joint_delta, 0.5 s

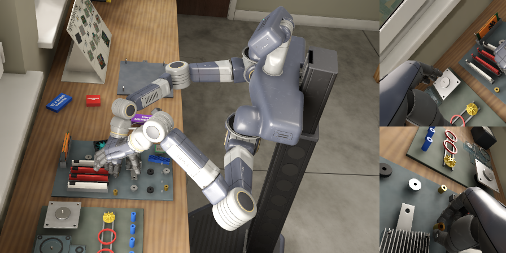R joints -15 77 -78 46 93 -58 -36, 491 230 25, 0 0 -100, 1 100 0, 2, tips 15 33 124, 16 57 125, 7 44 68, -10 40 61, -21 40 55. L joints 89 95 -59 102 92 -84 15, 431 398 247, 0 0 -100, -100 0 0, 96, tips 15 12 123, 21 -106 124, 4 -106 125, -13 -107 122, -28 -104 102. Torso joints 459. Base. Camera 137 1336 1293, 8 -75 -66, -97 -20 11

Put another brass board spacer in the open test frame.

R619562499655504448605498t501511497i502489496m500500496r500501496l500501497 L499501501499501499501500 B500500500
